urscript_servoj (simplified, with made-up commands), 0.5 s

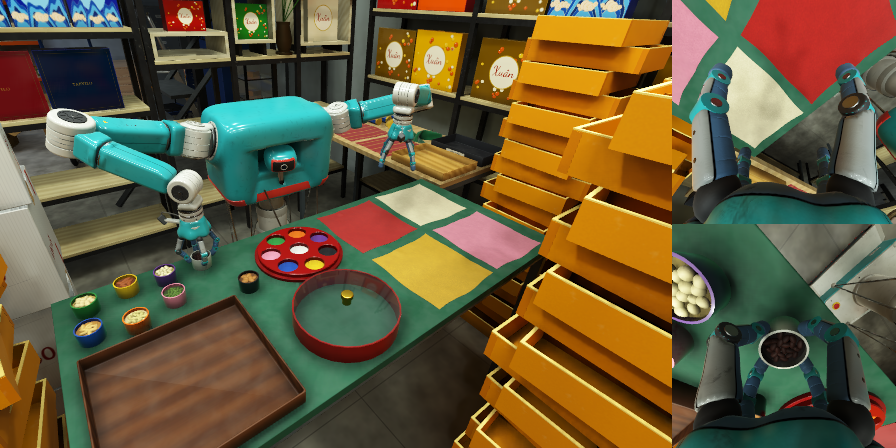R joints 95 101 -104 138 -89 67 142, 309 -376 36, -1 1 -100, 0 100 1, 48, tips 0 -29 123, 29 0 123, 0 33 123, -33 0 123. L joints 90 80 -57 119 -68 101 -27, 382 290 209, 0 0 -100, 0 -100 0, 126, tips 0 73 123, 73 0 123, 0 -73 123, -73 0 123. Torso joints 323. Base. Camera 1176 -560 648, -68 52 -52, 59 81 4
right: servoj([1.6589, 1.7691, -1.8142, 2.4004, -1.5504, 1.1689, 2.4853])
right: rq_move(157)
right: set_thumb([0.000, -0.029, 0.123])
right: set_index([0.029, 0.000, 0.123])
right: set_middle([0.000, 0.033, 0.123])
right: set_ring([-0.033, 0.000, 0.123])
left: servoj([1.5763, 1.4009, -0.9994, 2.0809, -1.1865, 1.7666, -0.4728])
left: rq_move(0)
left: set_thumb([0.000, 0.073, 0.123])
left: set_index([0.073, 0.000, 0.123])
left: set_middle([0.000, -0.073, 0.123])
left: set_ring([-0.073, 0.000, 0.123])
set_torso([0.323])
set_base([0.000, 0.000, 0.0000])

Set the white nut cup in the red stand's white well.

right: servoj([1.7249, 1.8055, -1.7470, 2.4037, -1.4434, 1.2619, 2.4473])
right: rq_move(187)
right: set_thumb([0.000, -0.018, 0.119])
right: set_index([0.016, 0.000, 0.118])
right: set_middle([0.000, 0.017, 0.118])
right: set_ring([-0.021, 0.000, 0.119])
set_base([0.000, 0.000, -0.0001])
